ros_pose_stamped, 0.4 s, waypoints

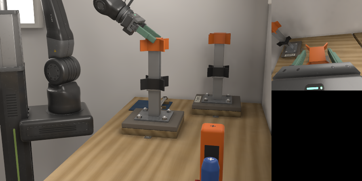R 374 -334 338, 70 -41 -58, -50 -87 0, 76. Camera -21 -1540 438, 25 94 -23, 97 -26 -1
pose: {position: {x: 0.3737, y: -0.3338, z: 0.3377}, orientation: {x: 0.860, y: -0.230, z: 0.440, w: 0.118}}
gripper: {position: 0.0763}

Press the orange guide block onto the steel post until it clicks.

pose: {position: {x: 0.3688, y: -0.3318, z: 0.3408}, orientation: {x: 0.862, y: -0.231, z: 0.437, w: 0.116}}
